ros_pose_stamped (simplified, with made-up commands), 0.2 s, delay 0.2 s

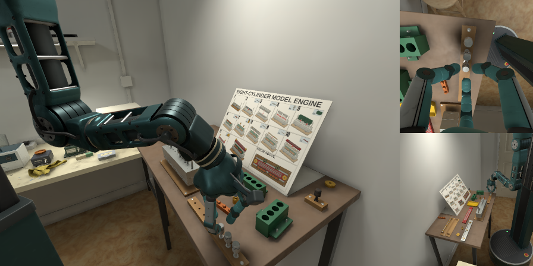R 130 -320 70, 0 0 -100, -45 89 0, 25, tips 0 -21 152, 18 10 152, -17 10 152. Base. Camera -158 -415 395, 85 38 -37, 38 -92 -7
pose: {position: {x: 0.1301, y: -0.3196, z: 0.0702}, orientation: {x: -0.230, y: 0.973, z: 0.000, w: 0.001}}
gripper: {position: 0.0247}
thumb: {thumb_x: 0.0000, thumb_y: -0.0213, thumb_z: 0.1523}
index: {index_x: 0.0179, index_y: 0.0104, index_z: 0.1519}
middle: {middle_x: -0.0173, middle_y: 0.0100, middle_z: 0.1519}
base: {forward: 0.0000, left: 0.0000, turn_left: 0.000}

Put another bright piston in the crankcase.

pose: {position: {x: 0.1303, y: -0.3196, z: 0.0525}, orientation: {x: -0.230, y: 0.973, z: 0.000, w: 0.001}}
gripper: {position: 0.0257}
thumb: {thumb_x: 0.0000, thumb_y: -0.0218, thumb_z: 0.1523}
index: {index_x: 0.0187, index_y: 0.0110, index_z: 0.1519}
middle: {middle_x: -0.0181, middle_y: 0.0103, middle_z: 0.1518}
base: {forward: 0.0002, left: 0.0000, turn_left: 0.000}
